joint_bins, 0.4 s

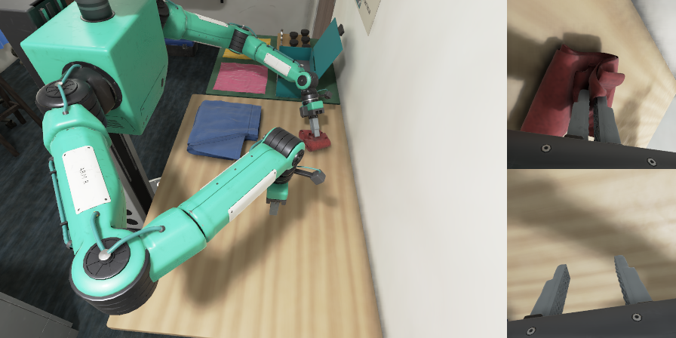R joints 89 57 -91 112 -91 88 -126, 538 -287 170, 0 1 -100, 0 -100 -1, 52. L joints 56 39 -68 84 90 -48 52, 696 132 42, 28 -65 -71, 28 -65 71, 6. Torso joints 637. Base. Camera 504 -701 804, -4 63 -77, 100 9 3

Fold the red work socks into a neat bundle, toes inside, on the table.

128 128 128 128 128 128 128 120 129 127 128 129 126 128 130 43 128 128 128 128
